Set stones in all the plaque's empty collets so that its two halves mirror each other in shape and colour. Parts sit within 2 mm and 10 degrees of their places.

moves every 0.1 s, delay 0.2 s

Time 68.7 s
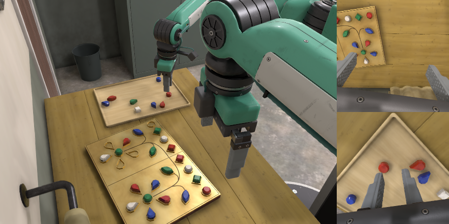C540 R501650466500600499477499403028e559577535 L523587335500600500523500403110e579550262

R501507501
R501501499
R501499499500499501500
hold
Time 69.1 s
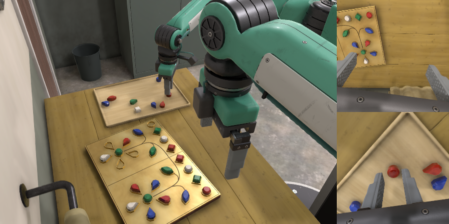C540 R502656469500600500477500403028e561579537 L523587334500600500523500403110e579550262

R501498499500500500500
hold
R501499499
R501502500
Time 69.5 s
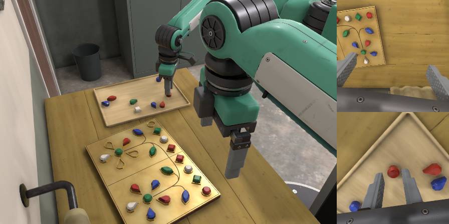C540 R502656469500600500478500403028e561579537 L523587334500600500523500403110e579550262

R501505500
R501506500
R501506500500500500497
R501504499500501500496
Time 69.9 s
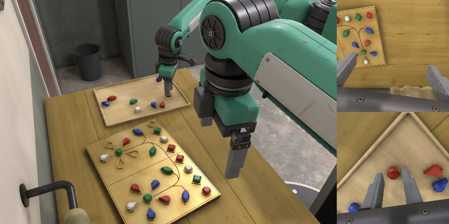C540 R502657469500600500477500403028e561579537 L523587334500600500523500403110e579550262

R501502499
R501500499500500501497
hold
R501499500500500500497
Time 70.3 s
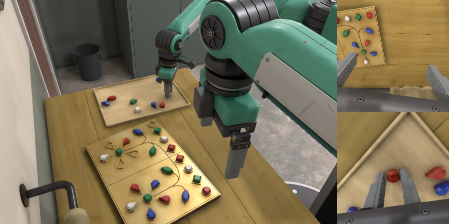C540 R502659469500600500477500403021e561580537 L523587334500600500523500403110e579550262

R501499500
R501497499
R501491499
R500483496e497492497
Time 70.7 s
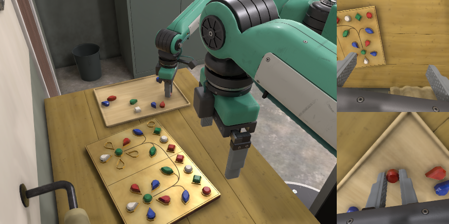C540 R502659469500600500477500403020e561580537 L523587334500600500523500403110e579550262

R497473487500501500500e490488492
R493468474500503500500e481488486
R487476457501505500500
R482488443501507500500
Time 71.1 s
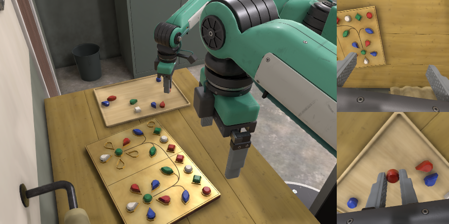C540 R501651465499600499476499403020e560577536 L523587335500600500523500403110e579551262

R481496437500507500500
R482499439499507500500e457493452
R484505447499507500500
R488510458500506501500
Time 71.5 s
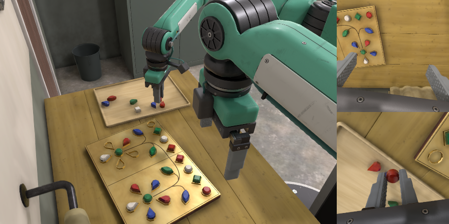C540 R492646440500600500466500406020e542573521 L523587334500600500523500403110e579550262

R493513475
R497512489499501500500
R500507497499501500500
hold
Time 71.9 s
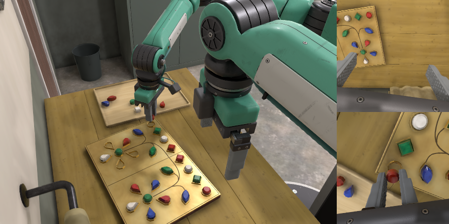C540 R487651425500600500459500409020e530573505 L523587334500600500523500403110e579550262

hold
hold
R501502500
R501504500
R501505500
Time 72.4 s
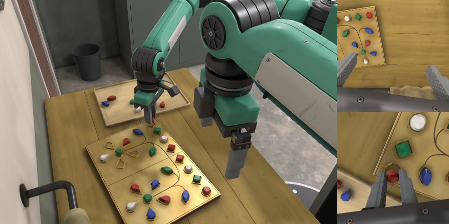C540 R487652424500600500459500409020e530574504 L523587334500600500523500403110e579550262

R501504500
R501504500
R501504500
R501503500
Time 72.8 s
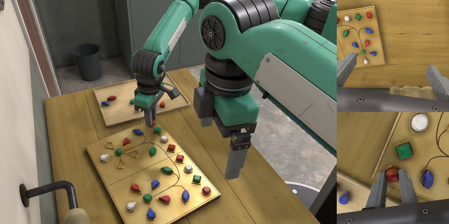C540 R488655424500600500459500409020e529575504 L523587334500600500523500403110e579550262

R501501500500500500510
R501500500
hold
hold
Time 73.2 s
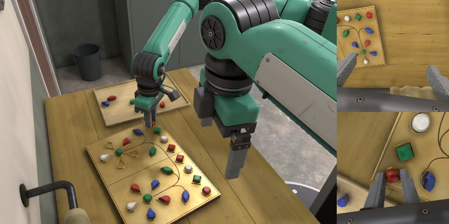C540 R487656424500600500459500409030e529576504 L523587334500600500523500403110e579550262

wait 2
R501492501
R501484504500501500500
R501477515500502500500
R502476529500504500497e516489522
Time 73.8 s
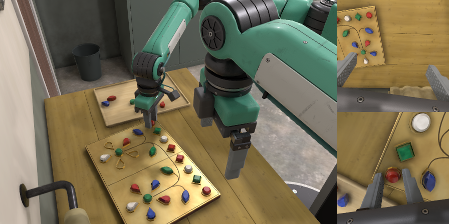C540 R487655425500600500459500409030e529575504 L523587334500600500523500403110e579550262

R502484545500506500500
R502496554500508500500
R502510549500508500500
R502519534501506500500
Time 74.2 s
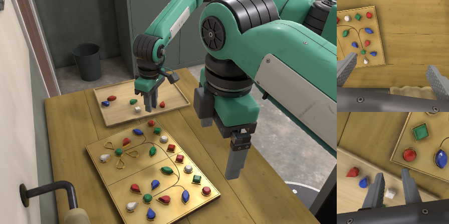C540 R488647437500600499453499411027e537572514 L523587334500600500523500403110e579550262

R501519518501504500500
R501515506
R501508501500501500500
hold
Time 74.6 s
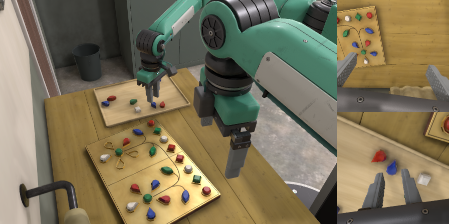C540 R488653453500600500445500416027e545576523 L523587334500600500523500403110e579550262

hold
hold
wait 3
R502498498
hold
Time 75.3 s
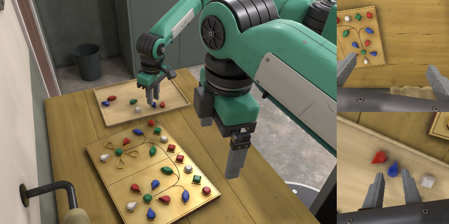C540 R488656453500600499444500417027e545577523 L523587334500600500523500403110e579550262

R501499499
hold
hold
R501502500
R501505500e497499497
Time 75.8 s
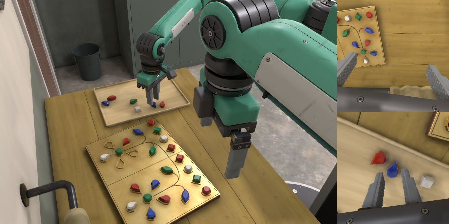C540 R488656453500600500445500417027e544577523 L523587334500600500523500403110e579550262

R501507500
R501506500501500500497
R501504500501500500496
R501502499
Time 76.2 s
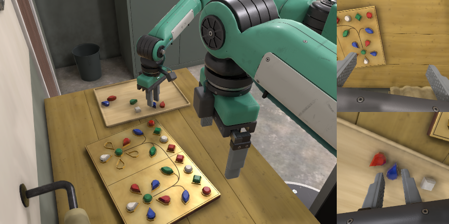C540 R488658453500600499445499417027e544577523 L523587334500600500523500403110e579550262

R502500499500500501497
R501499500
R501499500500500500497
hold
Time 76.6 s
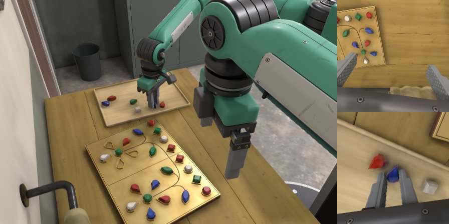C540 R488659453500600500445500417020e544577523 L523587334500600500523500403110e579550262

hold
R501499499500500500496
R501499499500500500509
hold
R501499500
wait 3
R501499501
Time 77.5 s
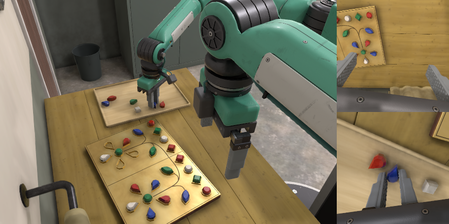C540 R488659453500600500445500417019e544577523 L523587334500600500523500403110e579550262

hold
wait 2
R501491499
R499483496
R494473488500498500500
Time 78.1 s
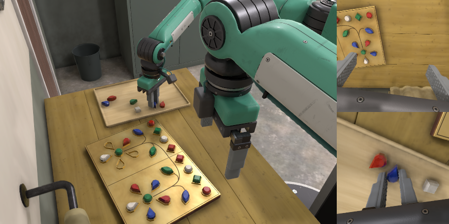C540 R488659453500600500445500417019e544577523 L523587334500600500523500403110e579550262

R487468477500496500500
R477475461500493500500
R469487448500490500500e463493451
R466495443500488500500e463495444
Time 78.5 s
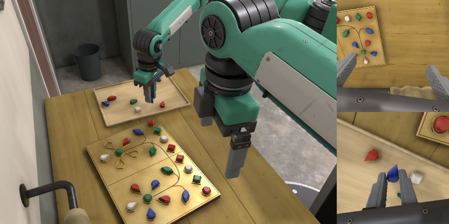C540 R485649448500600500447500415019e541574520 L523587335500600500523500403110e579550262

R466499443500488501500e467500442
R466500443500488501500e470504438
R468500445500488501500
R472505452499490501500
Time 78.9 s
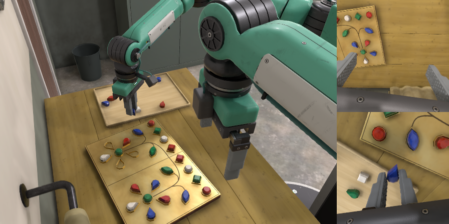C540 R470646425501600500462500407019e526572497 L523587334500600500523500403110e579550262

R477510463499492501500
R486513478500495501500
R495513491500497501500
R499508499
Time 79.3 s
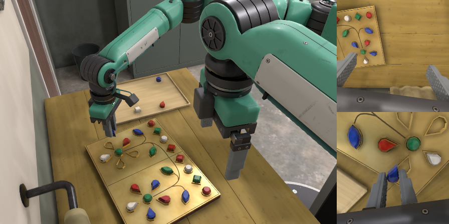C540 R457649404501600500477500403019e517576473 L523587334500600500523500403110e579550262

hold
hold
hold
R501502500
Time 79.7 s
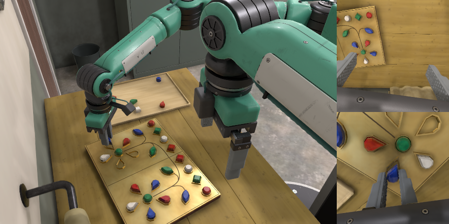C540 R456652401500600500479500402019e516578469 L523587334500600500523500403110e579550262

R501504500
R501504500
R501504500
R502505500
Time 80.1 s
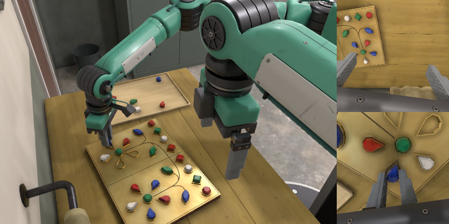C540 R456654401500600500479500402019e516579469 L523587334500600500523500403110e579550262

R502504500
R501502501
R501501500500501500511
R501500500
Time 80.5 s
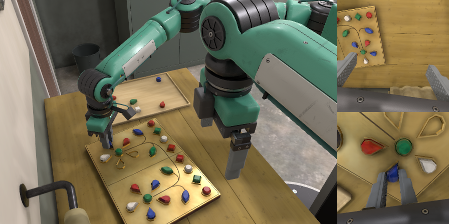C540 R456656401500600500479500402019e516580469 L523587334500600500523500403110e579550262

hold
hold
hold
hold
hold
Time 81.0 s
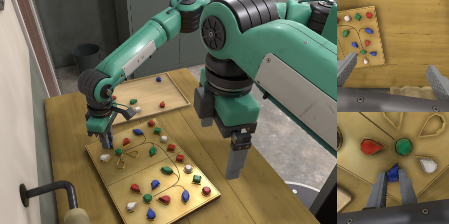C540 R456656401500600500478500402019e516580469 L523587334500600500523500403110e579550262

hold
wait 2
R501492501
R503485503500501501500
R510478511500506501500
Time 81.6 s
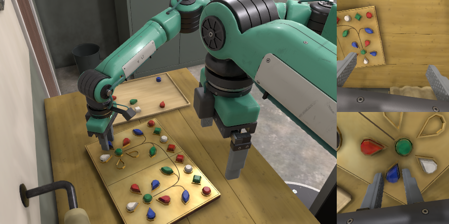C540 R456656401500600500478500402030e516581469 L523587334500600500523500403110e579550262

R517476522500514500500
R526482534500524499500
R534492543499532499500e517488549
R537496548499538500500
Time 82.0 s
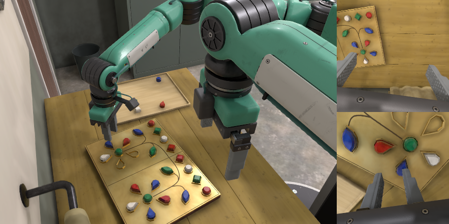C540 R459648406499600500468500405030e518575477 L523587334500600500523500403110e579550262

R538498548500540500500
R538499547500540499500
R538500548500540499500
R537502547500540499500e533500545
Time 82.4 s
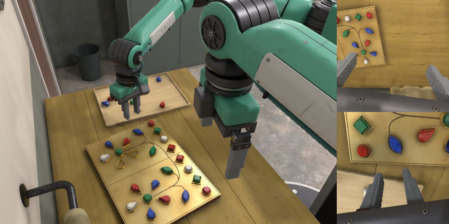C540 R475646426499600499424499435030e528571500 L523587334500600500523500403110e579550262

R536506545500539499500e533502540
R529513535501534499500
R520519524501527499500
R511519513500517499500
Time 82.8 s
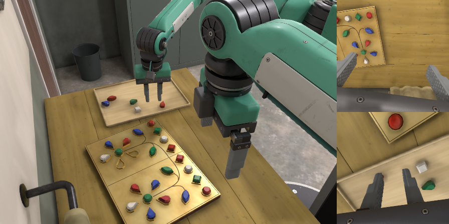C540 R491647446499600499400499491030e543571521 L523587334500600500523500403110e579550262

R505515505500508500500
R502507500501503500500
hold
hold
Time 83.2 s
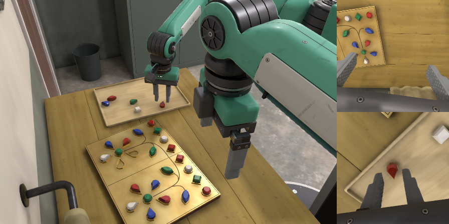C540 R496655453500600499402500519030e548575527 L523587334500600500523500403110e579550262

R501499500
hold
R501502500
R501504500
R501506500
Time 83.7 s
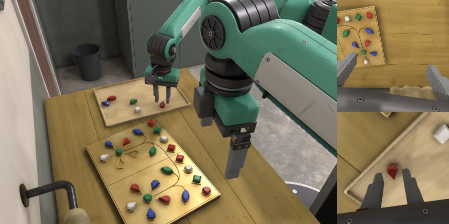C540 R496656453500600500402500520030e548575526 L523587334500600500523500403110e579550262

R501506500500500500497
R501504499
R501502499500500501497
hold
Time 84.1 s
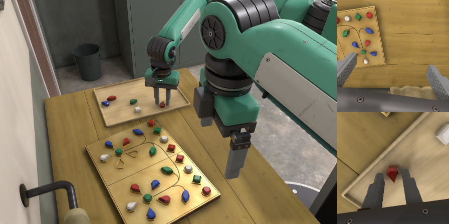C540 R496659453500600500402500520027e547576526 L523587334500600500523500403110e579550262

R501499500500500500497
hold
R501499500500500500497
hold
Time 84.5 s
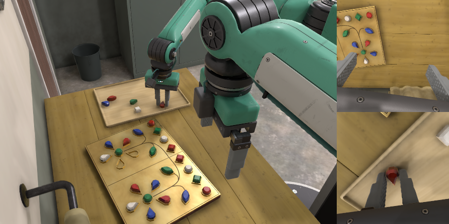C540 R496659453500600500402500520021e547576526 L523587334500600500523500403110e579550262

R501499500500500500497
hold
hold
R501499499500500500496
R501499499500500500509
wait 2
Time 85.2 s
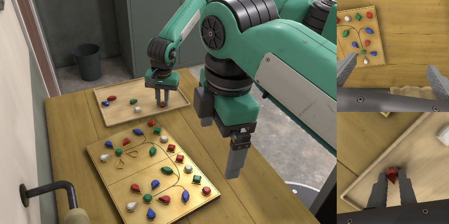C540 R496659453500600500402500520018e547576526 L523587334500600500523500403110e579550262

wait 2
R501491499
R500482496
R495472486500498501500
R490468474500496500500e483485481
R484476458500493500500e470485465
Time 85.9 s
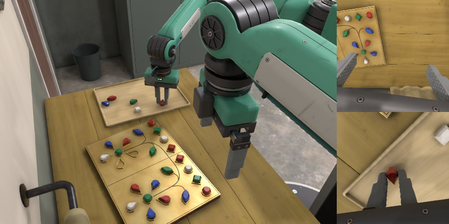C540 R496656453500600500402500520018e547575526 L523587334500600500523500403110e579550262

R478488445500491500500e462490453
R476495439500490500500e461495446
R476498438500489501500e465498444
R477499439500489501500
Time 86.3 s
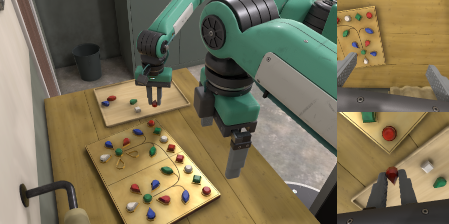C540 R489646436500600500401500510018e536569512 L523587334500600500523500403110e579550262

R476499439499489501500
R476500439499489501500
R477501440500489501500
R480505449500491501500
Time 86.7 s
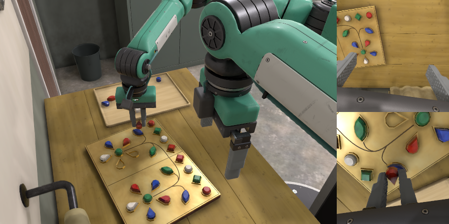C540 R478646409501600500400501493018e522569487 L523587334500600500523500403110e579550262

R484510460499493501500
R490513477499495501500
R496513491
R499508498
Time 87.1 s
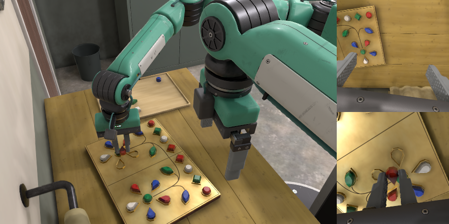C540 R469649385501600500402501480018e516574463 L523587334500600500523500403110e579550262

R500503501500499500500
hold
hold
R501501500
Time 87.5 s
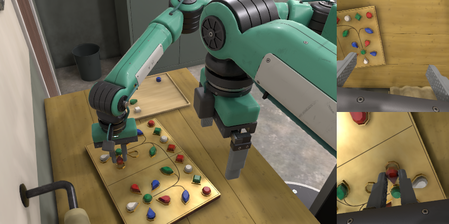C540 R467653383500600500403500477018e515577460 L523587334500600500523500403110e579550262

R501503500e500501496
R501505500
R501504500
R501504501
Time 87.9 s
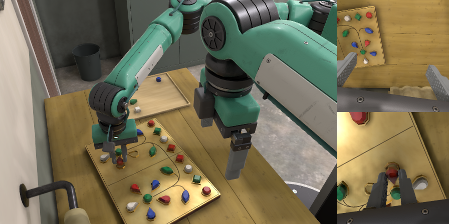C540 R467654383500600500403500477018e515577459 L523587334500600500523500403110e579550262

R501503501
R501503501
R501502500500500500511
hold
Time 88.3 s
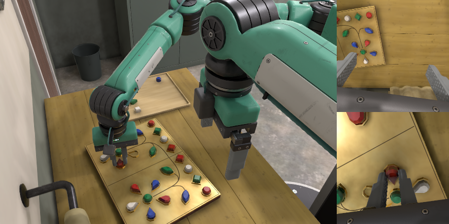C540 R467656383500600500403500477018e515578459 L523587334500600500523500403110e579550262

hold
hold
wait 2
R500491502
R499483505500501500500
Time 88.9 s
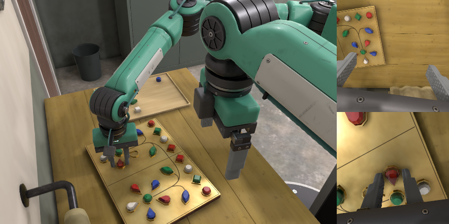C540 R467657383500600500403500477029e515578459 L523587334500600500523500403110e579550262

R496477517500502500500
R491476532500503500510
R486483548500506500500
R482492558500508500500
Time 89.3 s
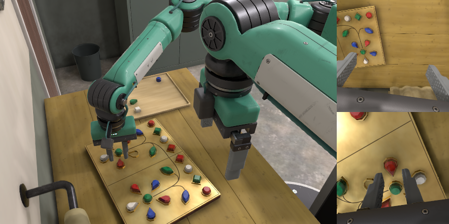C540 R466651386500600500402500478029e516575462 L523587334500600500523500403110e579550262

R480498562500508500500e508500535
R480499563500508500500e509501533
R481499563500509500500e509502530
R481499562500509500500
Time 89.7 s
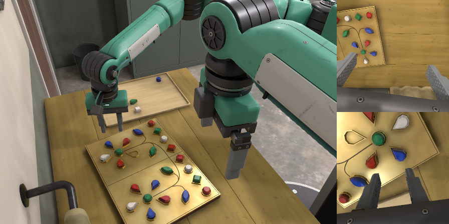C540 R458646409500600500401500489039e519573478 L523587334500600500523500403110e579550262

R480499562501509501500
R481502560501509501500
R485511550500508500500
R490519536500506500500
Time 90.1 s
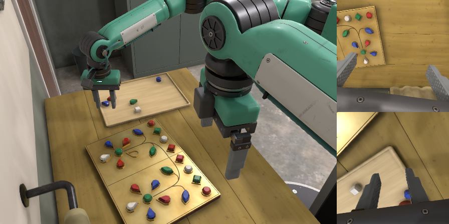C540 R449646437500600500400500502039e523574492 L523587334500600500523500403110e579550262

R495519520501504500500
R498514507
R501507500
hold
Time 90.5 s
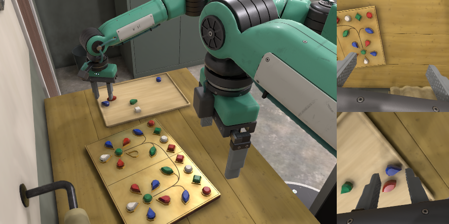C540 R444653454500600499401501512039e525579496 L523587334500600500523500403110e579550262

R501499500
hold
hold
R502501499
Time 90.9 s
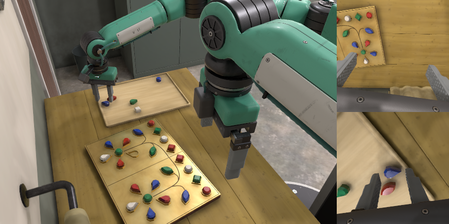C540 R444655454500600500401500512039e525580496 L523587334500600500523500403110e579550262

R502504499
R501506500
R501507500500500501497
R501504500500500501496
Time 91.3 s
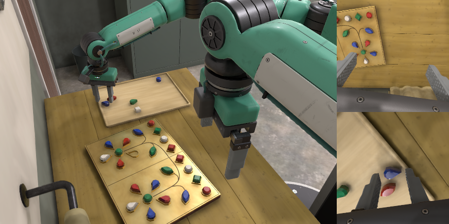C540 R444657454500600500401500512039e525580496 L523587334500600500523500403110e579550262

R501501500500500500500
R501499500500500500497
hold
R501498500500500500497
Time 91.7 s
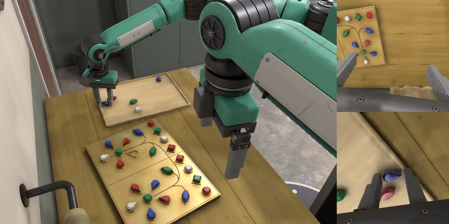C540 R444659454500600500401500512035e525582496 L523587334500600500523500403110e579550262

hold
R502499499500500500497
hold
hold
